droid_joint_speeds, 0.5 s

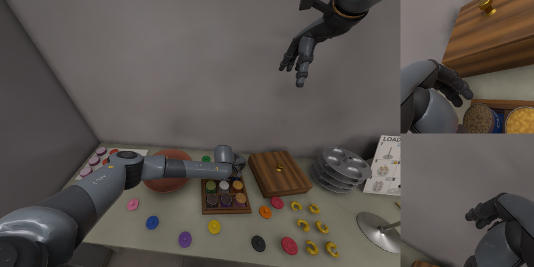R joints 85 70 -40 89 -103 96 -145, 577 -187 578, 0 0 -100, 100 0 0, 96, tips 17 -13 122, 29 106 123, 6 107 125, -18 107 121. L joints 59 22 -84 78 37 -40 46, 581 -111 77, 0 0 -100, -74 67 0, 55, tips 16 -11 124, 27 -82 125, 6 -82 124, -13 -40 66. Torso joints 814. Base. Camera 133 11 725, 73 10 -67, 14 -99 0

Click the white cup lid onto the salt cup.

[0.00, 0.00, 0.00, 0.00, 0.00, 0.00, 0.00, 0.00, 0.000, 0.000, 0.000, 0.000, 0.000, 0.000, 0.000, 0.000, 0.000, 0.000, 0.000, 0.000, 0.16, -0.08, 0.04, -0.43, 0.37, 0.12, -0.24, 0.26, 0.000, 0.016, 0.000, 0.002, -0.018, 0.000, 0.000, -0.016, 0.000, 0.000, 0.000, 0.000, 0.001, 0.000, 0.000, 0.000]
